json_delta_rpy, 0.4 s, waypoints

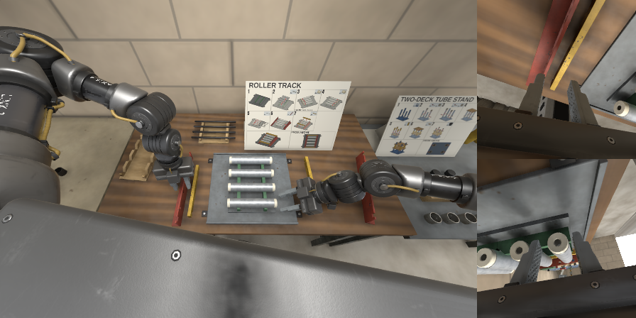R 343 -112 65, -11 70 -71, -99 -17 0, 44. L 321 253 110, -18 -3 -98, 33 -94 -3, 34. Base. Head 10 57. Camera 119 13 662, 53 10 -84, 18 -98 0

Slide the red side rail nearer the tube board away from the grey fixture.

{"right": {"position": {"x": -0.1, "y": -0.2, "z": 0.0}}, "left": {"position": {"x": 2.8, "y": 19.0, "z": -13.7}, "rotation": {"roll": -2.2, "pitch": 1.1, "yaw": -10.6}}}
